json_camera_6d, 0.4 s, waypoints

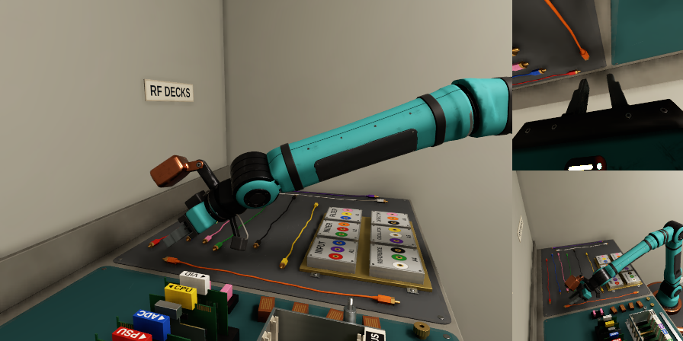R -169 139 689, -74 54 40, -35 19 -92, 32. Base. Camera 342, -1 -98 -19
{"arm": {"position": [-0.169, 0.139, 0.689], "rotation": [0.573, 0.818, -0.053, -0.353, 0.188, -0.916], "gripper": 0.032}, "base": [0.000, 0.000, 0.000]}

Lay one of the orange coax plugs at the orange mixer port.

{"arm": {"position": [-0.177, 0.191, 0.722], "rotation": [0.587, 0.807, -0.057, -0.344, 0.185, -0.920], "gripper": 0.032}, "base": [0.000, 0.000, 0.000]}
